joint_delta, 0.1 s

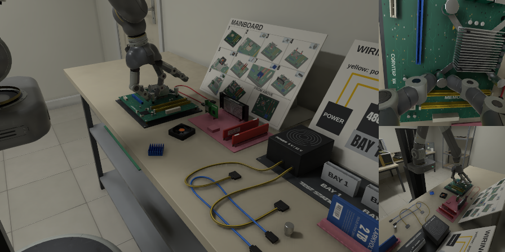R joints -10 19 8 127 -19 28 15, 505 125 60, 17 1 -98, 98 9 17, 13, tips 0 -20 176, 30 125 157, 0 16 178, -30 124 158. Torso joints 700. Camera 143 -760 434, 44 76 -47, 86 -51 -2

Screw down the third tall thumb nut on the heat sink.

R454501459495500511608487t500506497i500493506m500490496r500493506
